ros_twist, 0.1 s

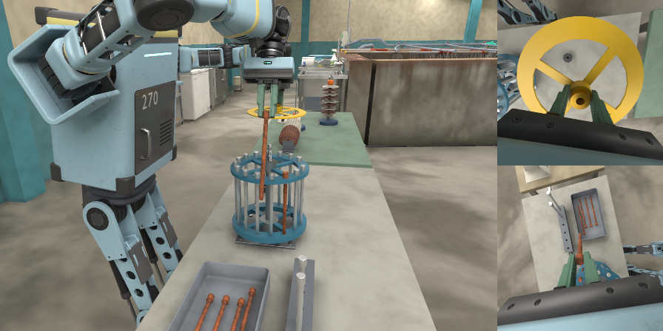R 438 -176 416, 1 -40 -92, -100 -1 -1, 15. L 393 361 326, -1 0 -100, 33 95 0, 37. Base. Camera 559 -950 571, -20 92 -34, 98 20 -1

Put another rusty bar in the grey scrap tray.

right_twist: {linear: {x: -0.068, y: -0.185, z: -0.120}, angular: {x: -0.32, y: 0.01, z: -0.03}}
right_gripper: {position: 0.000}
left_twist: {linear: {x: 0.000, y: 0.000, z: 0.000}, angular: {x: 0.00, y: 0.00, z: 0.00}}
left_gripper: {position: 0.028}
cmd_vel: {linear: {x: 0.000, y: 0.000}, angular: {z: 0.00}}
